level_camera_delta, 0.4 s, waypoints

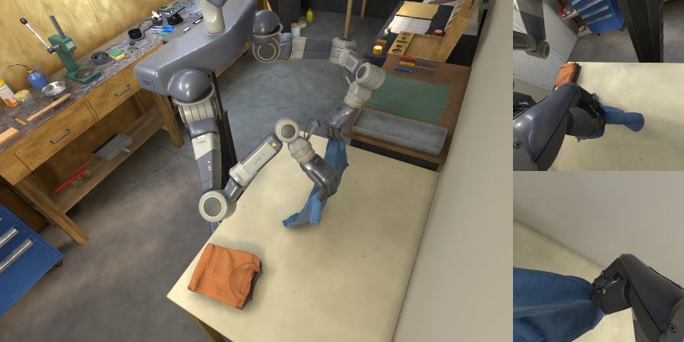R 140 776 586, 8 99 -7, 76 -11 -64, 0, tips 15 34 124, 22 49 125, 4 49 126, -13 47 122, -27 49 110. L 207 776 838, 10 99 2, 95 -10 31, 0, tips 15 -42 124, 22 -56 125, 3 -52 126, -13 -48 122, -27 -49 110. Base. Camera 1859, -8 75 66, 99 10 0

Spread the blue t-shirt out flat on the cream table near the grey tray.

R509448484498480497499t505540479i497478488m501487492r500500500l500500500 L469447493500480500500t505462477i497520490m502512494r500500500l500500500 B500500500
